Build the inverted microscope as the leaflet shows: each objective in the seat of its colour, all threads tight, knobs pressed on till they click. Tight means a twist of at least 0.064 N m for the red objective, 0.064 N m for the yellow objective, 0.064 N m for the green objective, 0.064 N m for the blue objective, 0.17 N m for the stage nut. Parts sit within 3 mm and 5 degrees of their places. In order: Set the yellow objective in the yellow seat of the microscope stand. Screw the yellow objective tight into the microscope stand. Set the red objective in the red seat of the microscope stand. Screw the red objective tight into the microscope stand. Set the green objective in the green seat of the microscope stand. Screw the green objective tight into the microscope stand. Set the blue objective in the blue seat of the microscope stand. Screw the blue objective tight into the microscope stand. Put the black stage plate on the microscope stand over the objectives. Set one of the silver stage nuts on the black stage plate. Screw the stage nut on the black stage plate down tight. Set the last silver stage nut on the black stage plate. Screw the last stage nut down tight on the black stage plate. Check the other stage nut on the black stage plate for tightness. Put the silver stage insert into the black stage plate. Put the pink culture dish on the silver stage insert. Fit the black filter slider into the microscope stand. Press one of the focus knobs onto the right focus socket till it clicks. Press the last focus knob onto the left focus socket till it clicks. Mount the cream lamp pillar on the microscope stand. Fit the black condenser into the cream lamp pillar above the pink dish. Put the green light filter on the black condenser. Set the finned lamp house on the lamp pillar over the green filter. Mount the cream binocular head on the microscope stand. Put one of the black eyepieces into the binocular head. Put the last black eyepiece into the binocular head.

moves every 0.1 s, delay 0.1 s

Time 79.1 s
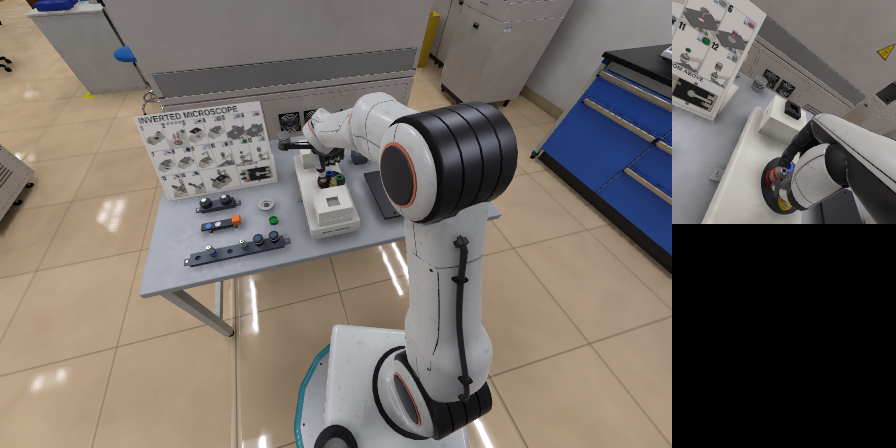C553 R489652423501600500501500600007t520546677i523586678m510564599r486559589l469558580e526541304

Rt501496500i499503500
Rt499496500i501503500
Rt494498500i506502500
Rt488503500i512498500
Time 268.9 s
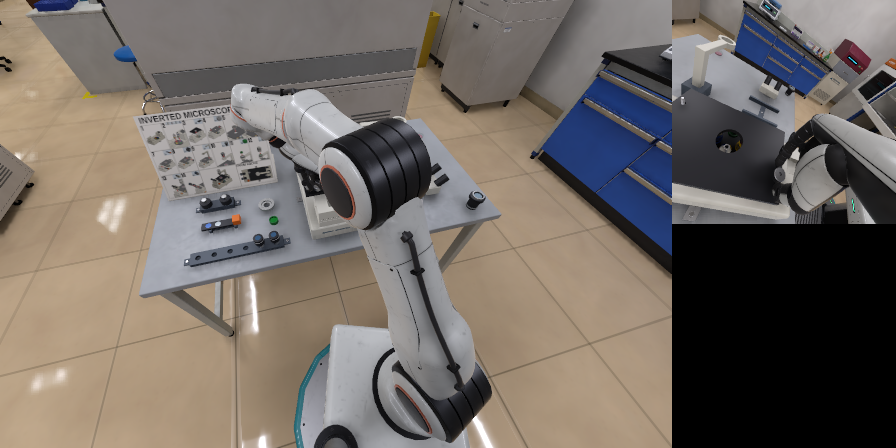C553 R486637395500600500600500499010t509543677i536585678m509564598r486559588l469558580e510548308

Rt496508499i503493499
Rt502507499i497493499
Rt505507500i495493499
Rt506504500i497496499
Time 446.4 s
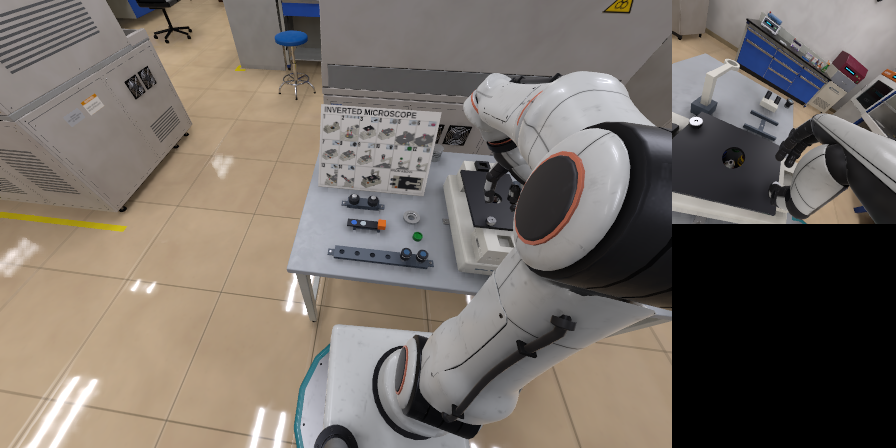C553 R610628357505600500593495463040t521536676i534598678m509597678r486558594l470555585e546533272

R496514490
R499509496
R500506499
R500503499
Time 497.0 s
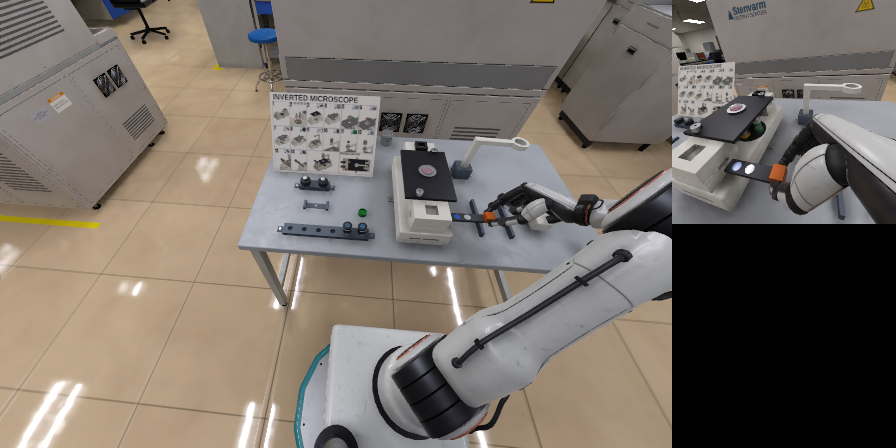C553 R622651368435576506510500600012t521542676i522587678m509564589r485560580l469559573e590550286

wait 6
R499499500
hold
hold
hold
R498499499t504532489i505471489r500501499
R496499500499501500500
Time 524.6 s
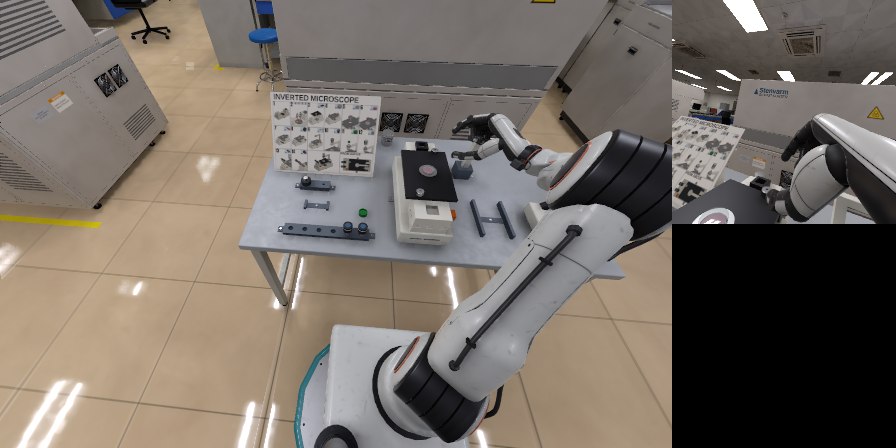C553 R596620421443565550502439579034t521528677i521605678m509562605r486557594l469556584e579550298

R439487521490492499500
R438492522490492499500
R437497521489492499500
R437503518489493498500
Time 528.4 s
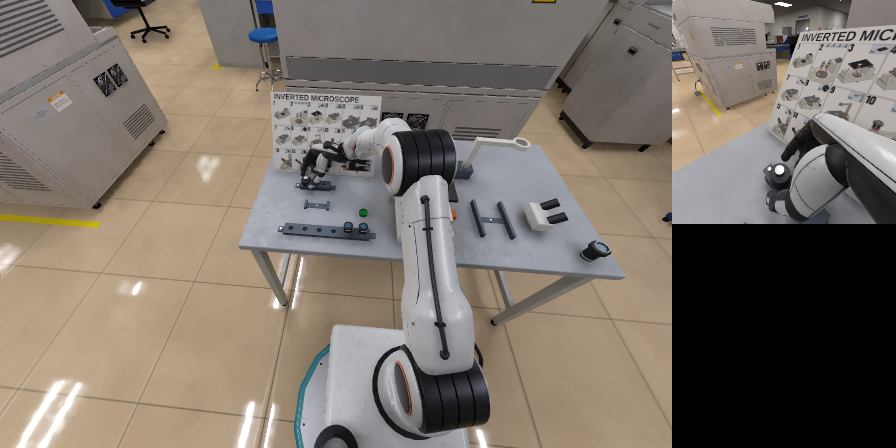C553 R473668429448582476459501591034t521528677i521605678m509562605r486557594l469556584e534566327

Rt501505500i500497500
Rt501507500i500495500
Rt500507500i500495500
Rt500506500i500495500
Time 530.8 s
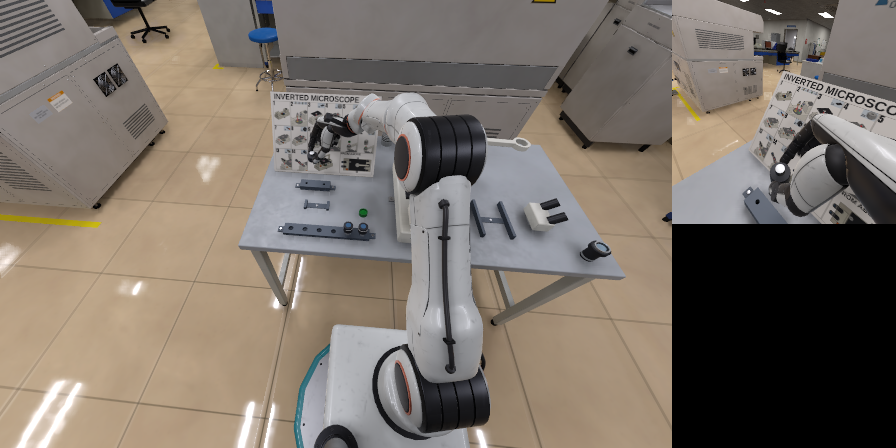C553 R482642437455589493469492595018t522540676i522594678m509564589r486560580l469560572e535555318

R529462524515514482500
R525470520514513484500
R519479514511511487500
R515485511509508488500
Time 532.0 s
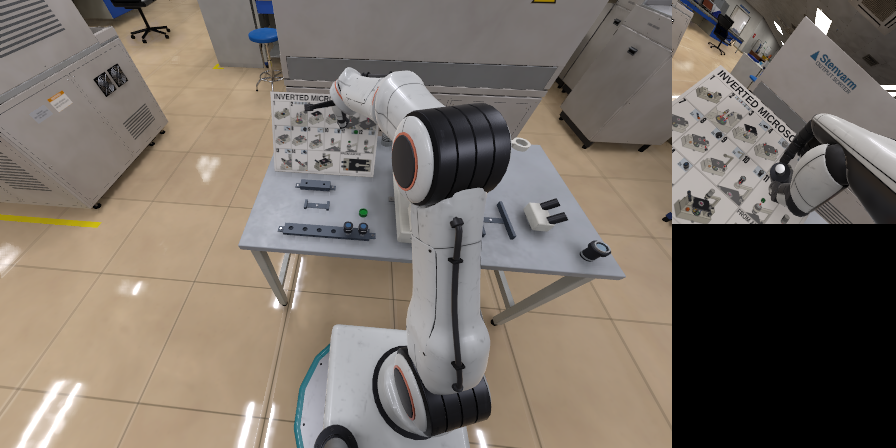C553 R508621455508593535496465594018t522540676i522594678m509564589r486561579l469560572e531544305

R518502500505508488500
R522505499505510486500
R526509497505512483500
R533518493505515478500
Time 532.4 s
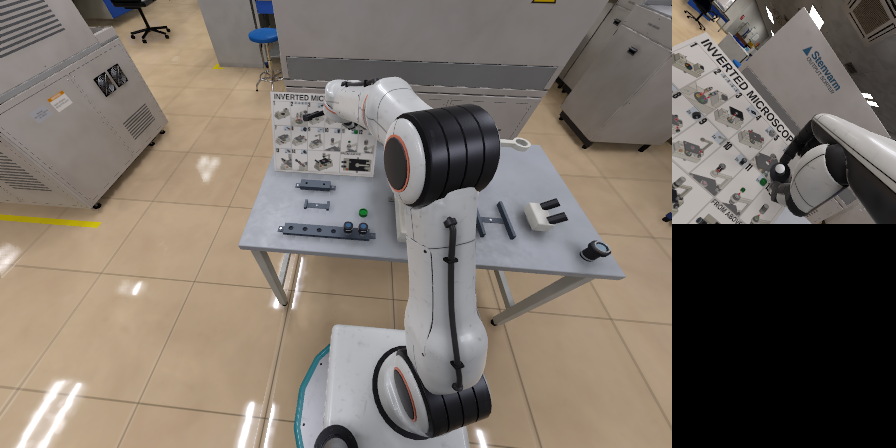C553 R520623456533586539502458591018t522540676i522594678m509564589r486561579l469560572e528546306

R539525489506517474500
R543533486504518472500
R545539484502517473500
R545543484501515477500
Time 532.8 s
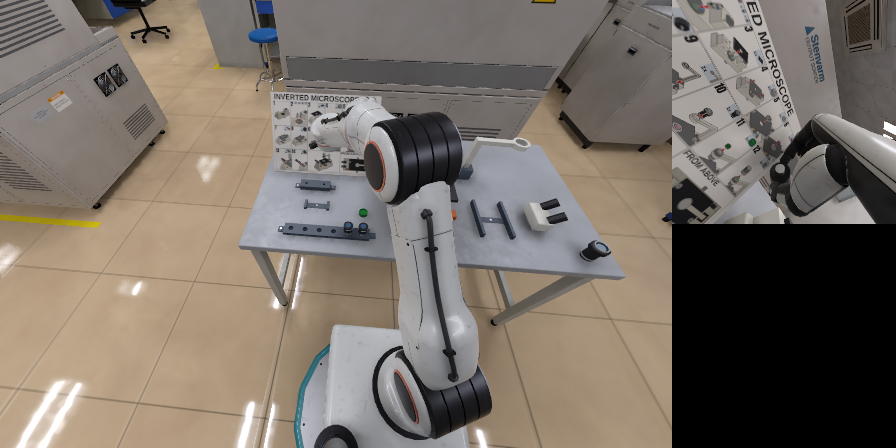C553 R539634450570565530507451587018t522540676i522594678m509564589r486561579l469560572e523554315

R542543486500511482500
R534537489499507488500
R525528492499505493500
R515516496t501534489
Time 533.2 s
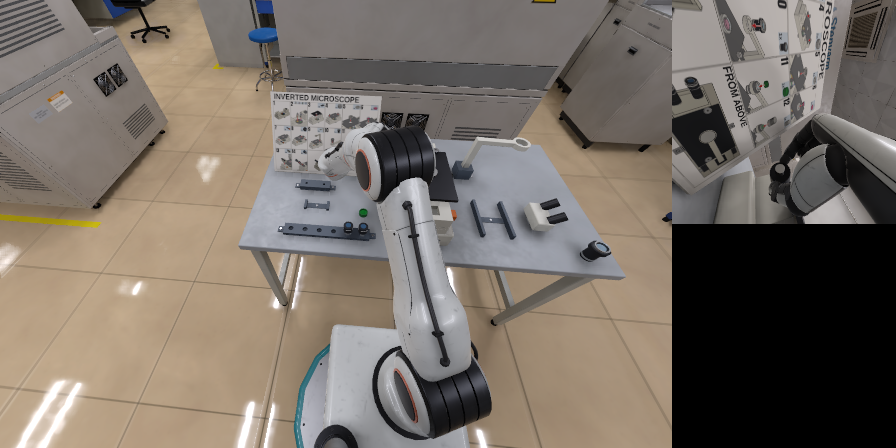C553 R554649445584551522508450586018t522540676i522594678m509564589r486561579l469560572e523564324

R510509498
R507503498
hold
R502499499
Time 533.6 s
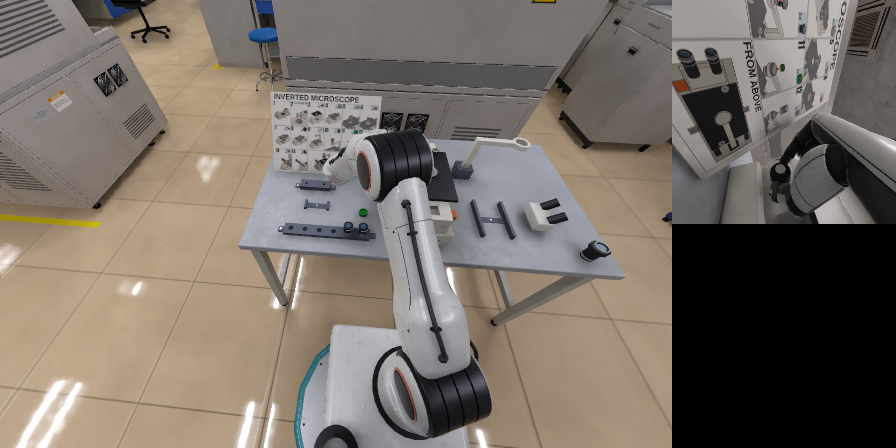C553 R557651445584550521508450586018t521540676i522594678m509564589r486561579l469560572e523565325

hold
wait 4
R502499498
R504499497501500500500
R505499497
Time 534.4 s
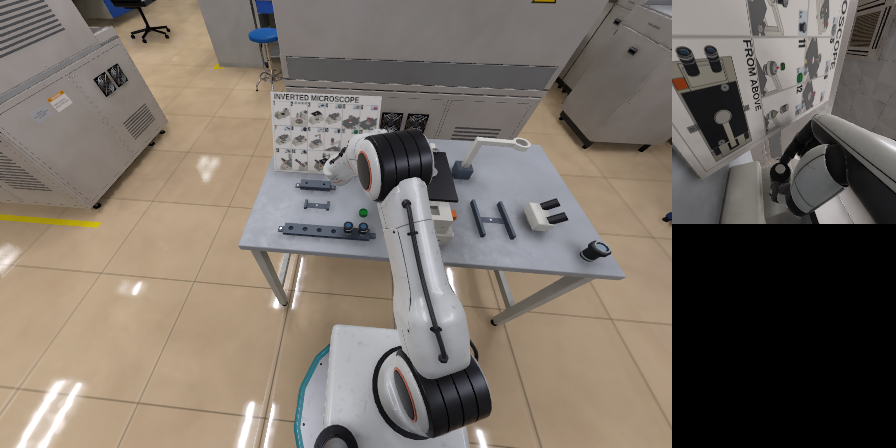C553 R558652444584550521508450586018t521540676i522594678m509564589r486561579l469560572e524565325

R505499498
R506499498
R506499498
R506499499
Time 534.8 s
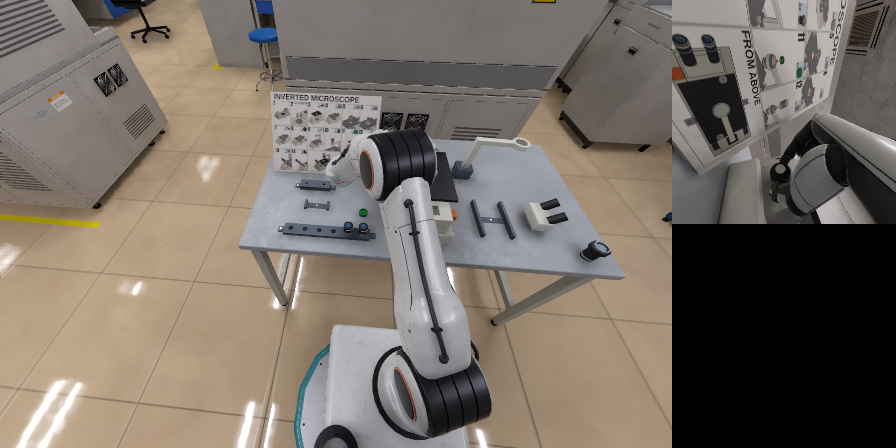C553 R560652444584550521508450586018t521540676i522594678m509564589r486561579l469560572e525564325

R506499499
R506499499
R506499499
R506499498
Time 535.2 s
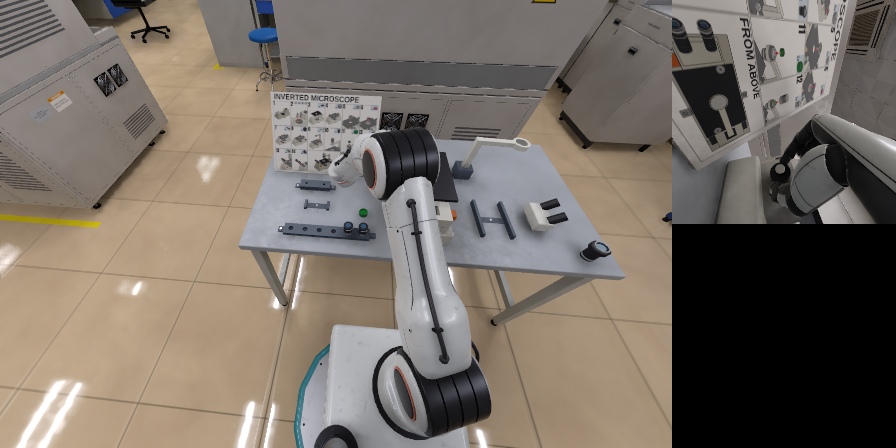C553 R562652444584550521508450586018t521540676i522594678m509564589r486561579l469560572e526564325

R505499498
R503499499
hold
hold
R507499499
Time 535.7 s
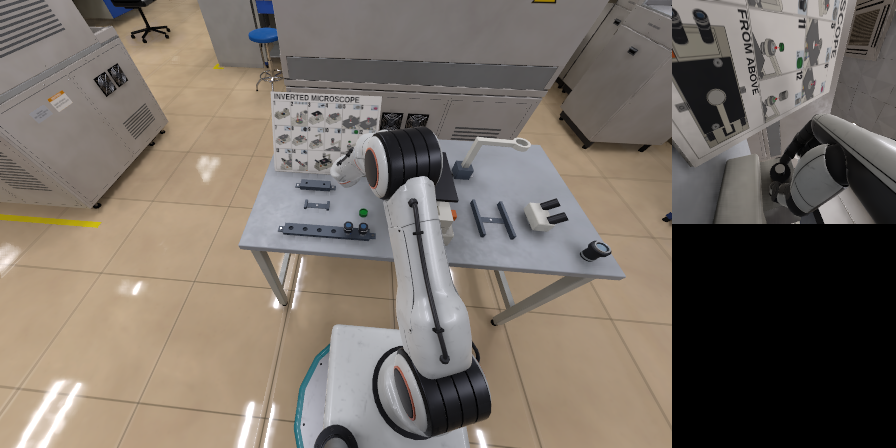C553 R563652444584550521508450586018t521540676i522594678m509564589r486561579l469560572e526564325

R510499498
R514500498
R516500498
R518500497t502535488
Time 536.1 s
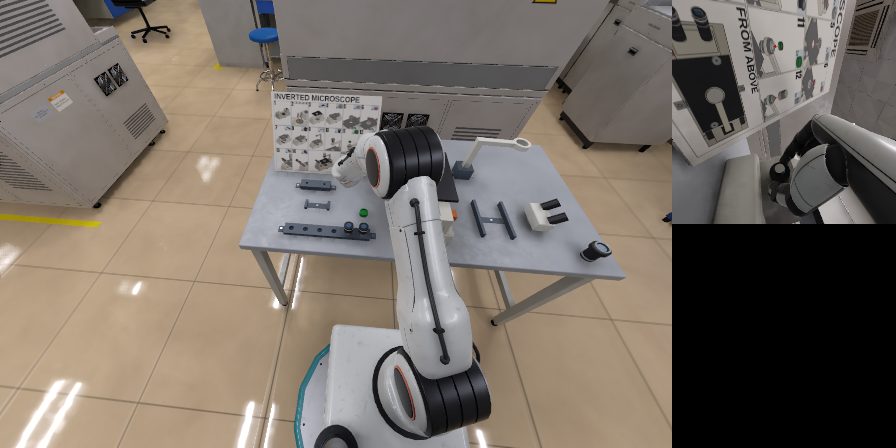C553 R564651444584550522508450586018t523540676i522594677m509564589r486561579l469560572e527563324

R519501498
R519501498
R517501498501502500500
R510501499
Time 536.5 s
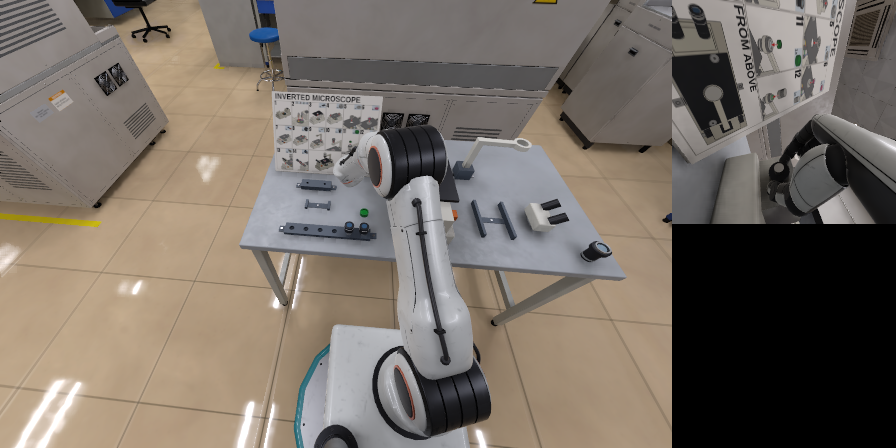C553 R565652448583550523506450587018t525540676i523594677m509564589r486561579l469560572e530563328

R503502499
R502501499
hold
hold
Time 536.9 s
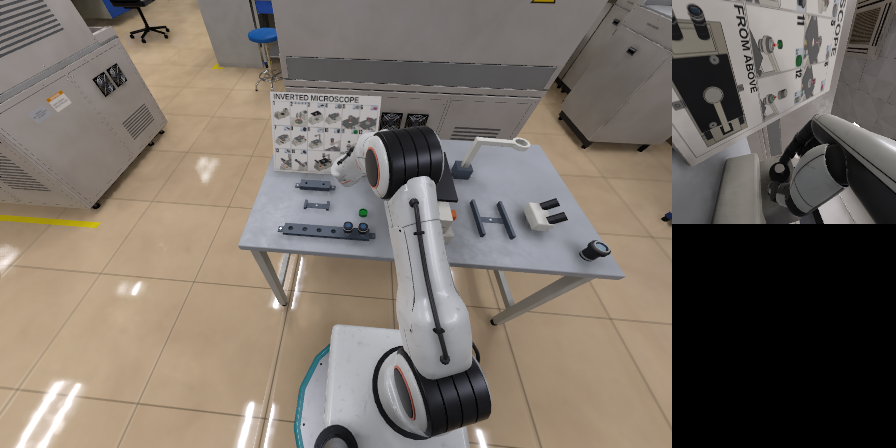C553 R564651444584550521509450586018t523539676i522593677m509564589r486561579l469560572e527563324

R501499499500500500500 B500500500
hold
hold
hold
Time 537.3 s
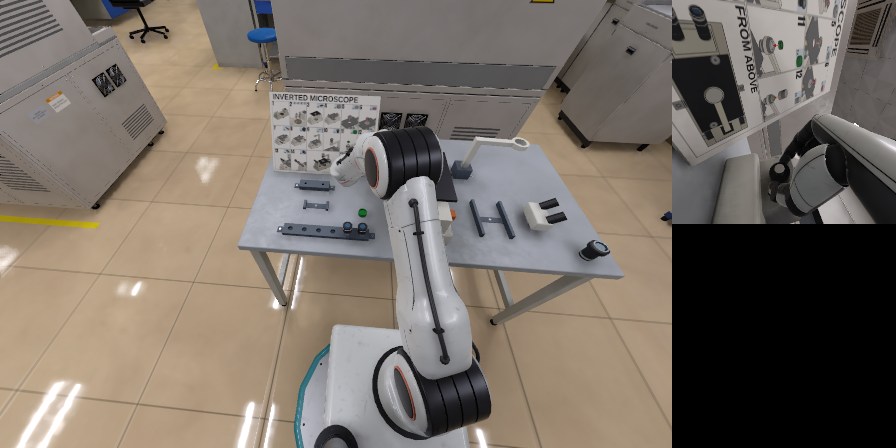C553 R563651444584550521508450586018t523539676i522593677m509564589r486561579l469560572e526563324

R500499499500500500500
R500499499
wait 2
Rt502525493i503477493
Rt501507499i501493499
Rt500499500i500501500
Rt500499500
Rt500499500i500501500
Rt500498500i500502500
Rt500494500i500505500m500499503r500499502l500499502
Rt499495500i500506500m500498509r500498506l500499504
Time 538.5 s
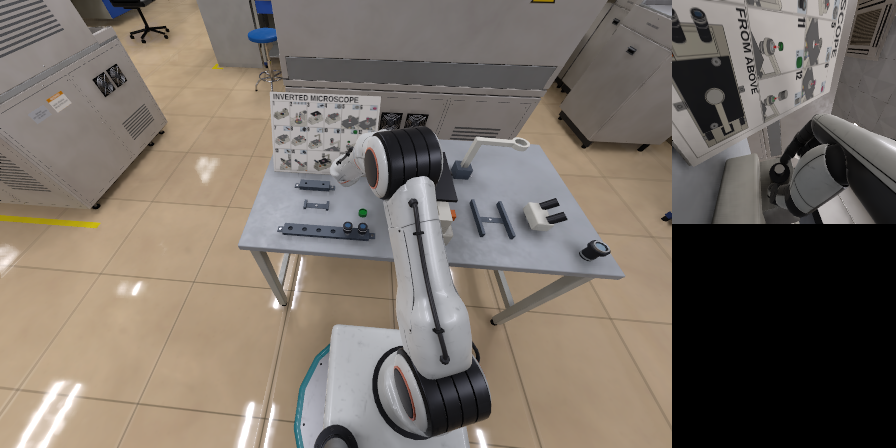C553 R563651444584550521508450586023t523536677i521597678m509564589r486561579l469560572e526563324

Ri500503500m500497511r501495507l501495506
Rm499499510r500498508l501498505
R500498499m499500507
R495495497501500500500m500500503r499501505l501500502
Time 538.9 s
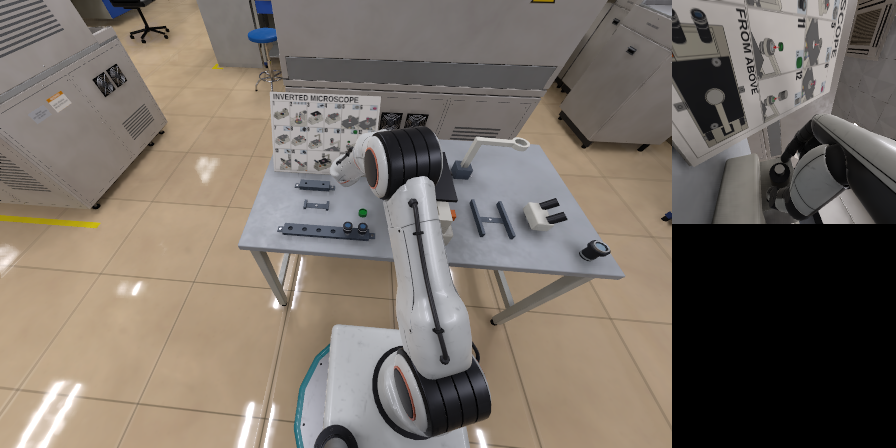C553 R563651444584550521508450586028t522531677i521602678m509561601r487557588l469556579e526563324

R490492495m500501503l500500502
R486487494r500500503l500500502
R485481495r500499502l500500502
R490470497t500501500l501500502
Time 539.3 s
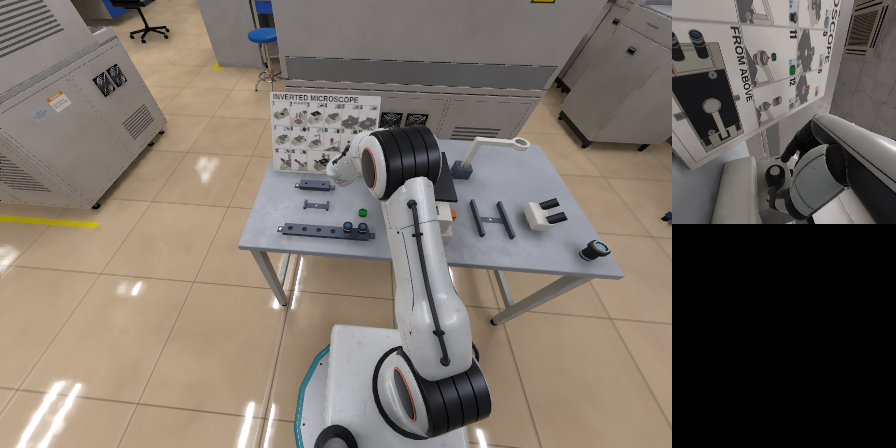C553 R558647442584550521508449586029t522531677i522602678m509562605r486558593l469556581e524560321

R498459499l501500502
R502450499l500500502
R501447499l500499502
R501449499
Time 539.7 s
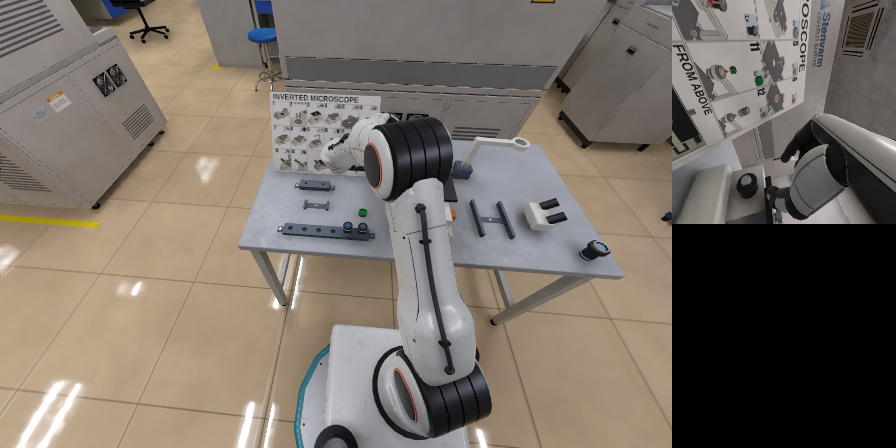C553 R556629442584550521508450586028t522532677i522602678m509562605r486557594l469556584e526552313

R501456499
R501463499
R501470499
R501477499
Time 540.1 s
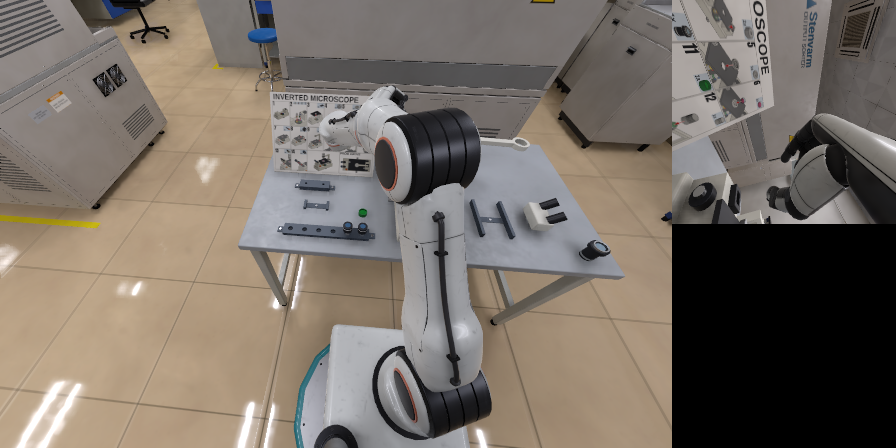C553 R556612442584550521508450586028t522532677i522602678m509562605r486557594l469555585e527547308

R501484499
R501492499
hold
hold
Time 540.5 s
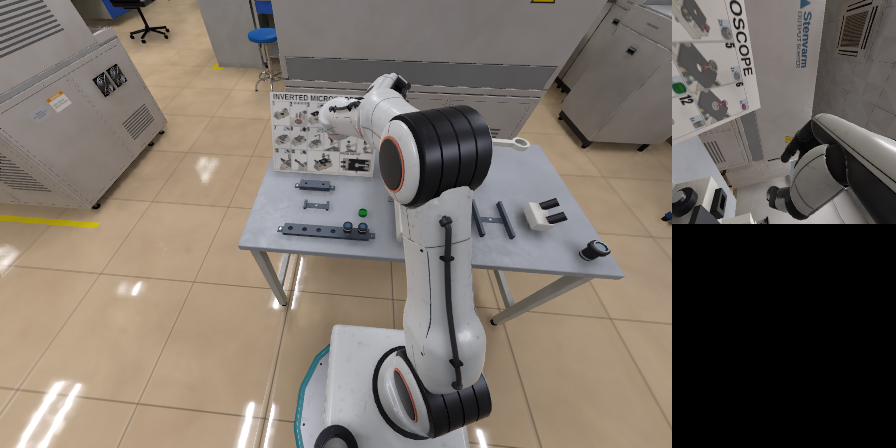C553 R556606442584550521508450586028t522532677i522602678m509562605r486557594l469555585e528546306

hold
hold
R502499499
R503499499
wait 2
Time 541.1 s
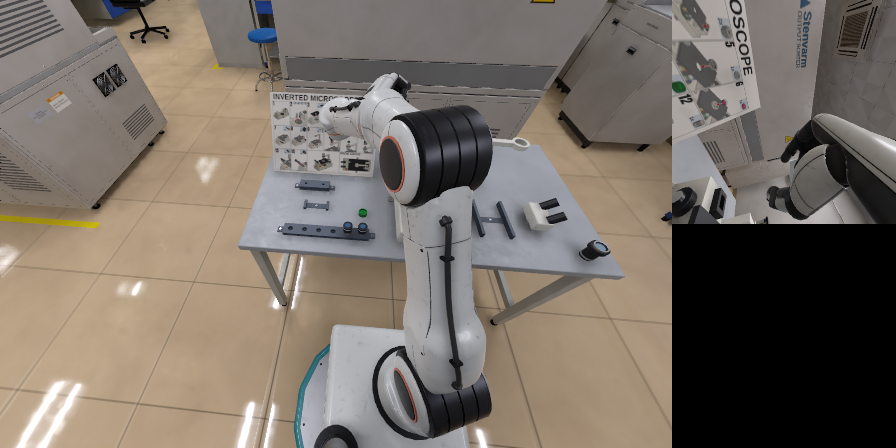C553 R557606442584550521508450586028t522532677i522602678m509562605r486557594l469555585e528546306

hold
B505503499
B515509499
B528518500
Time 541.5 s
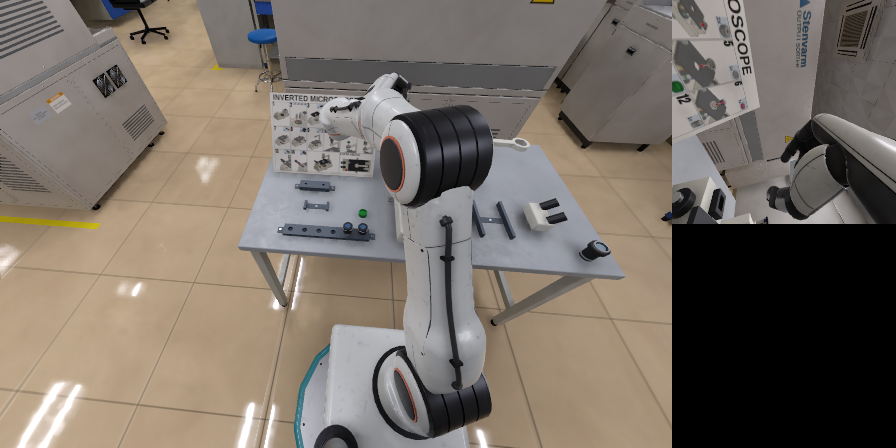C553 R556606444584550521508449586028t522532677i522602678m509562605r486557594l469555585e527546309

B538525501
B545530501
R500500500500501500500 B547531500
R501499499 B545529500
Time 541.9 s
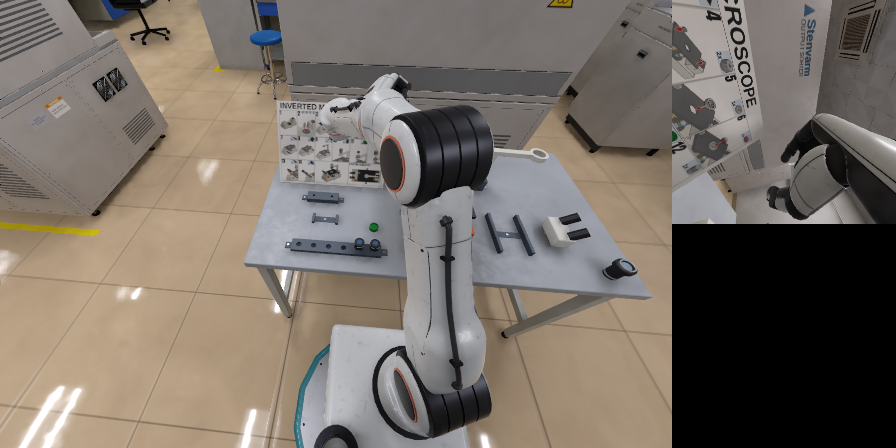C553 R552604450584550521508450586028t522532677i522602678m509562605r486557594l469555585e523544315

B538525500
B527518500
B514509500
hold
